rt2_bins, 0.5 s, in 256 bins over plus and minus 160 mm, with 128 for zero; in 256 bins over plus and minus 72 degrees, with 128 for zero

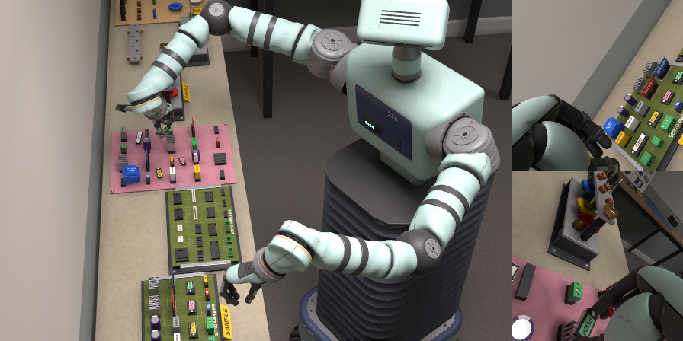R 441 -495 872, 0 0 -100, -88 -48 0, 15, tips 13 20 104, 13 59 105, 6 36 54. L 681 200 1024, 0 0 -100, -71 70 0, 10, tips 13 -28 105, 18 -51 105, 4 -51 106. Base. Camera 1195 930 2160, -44 -59 -67, -80 60 0

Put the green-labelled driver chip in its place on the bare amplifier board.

0 132 180 135 128 128 59 253 128 128 128 128 128 128 128 129 128 128 128 128 128 128 128 223 128 128 128 128 128 128 128 128 128 128 128 128
